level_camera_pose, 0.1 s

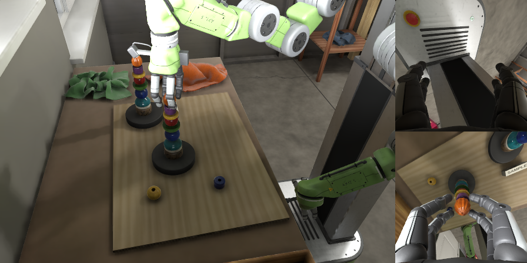R -72 448 634, 0 100 0, 19 0 98, 30, tips 18 -23 146, 18 23 146, -18 22 147, -18 -23 146. L 422 982 712, 25 82 51, -18 -48 86, 126, tips 18 74 147, 18 -74 147, -18 -74 147, -18 74 147. Base. Camera 1489, 0 66 75, 100 0 0
R482612408500600500519500598030t500500500i500500500m500500500r500500500 L606745428525582551482452586126t500500500i500500500m500500500r500500500 B500500500

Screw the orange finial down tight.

R482612408500600499479501598023t500503500i500496500m500494500r500505500 L605745428
